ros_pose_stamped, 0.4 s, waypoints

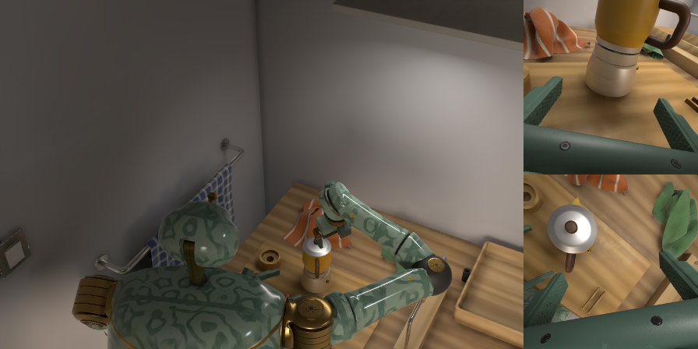R 494 -274 269, 39 -4 -92, 48 -85 23, 110. L 473 -125 61, 64 -75 -19, -76 -65 0, 110. Base. Camera -824 -339 1546, 76 16 -63, 17 -98 -4
right_pose: {position: {x: 0.4940, y: -0.2742, z: 0.2694}, orientation: {x: 0.943, y: 0.267, z: 0.184, w: 0.072}}
right_gripper: {position: 0.1100}
left_pose: {position: {x: 0.4730, y: -0.1250, z: 0.0613}, orientation: {x: 0.700, y: -0.324, z: 0.578, w: 0.267}}
left_gripper: {position: 0.1100}
base: {forward: 0.0000, left: 0.0000, turn_left: 0.000}

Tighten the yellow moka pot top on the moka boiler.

finished: true
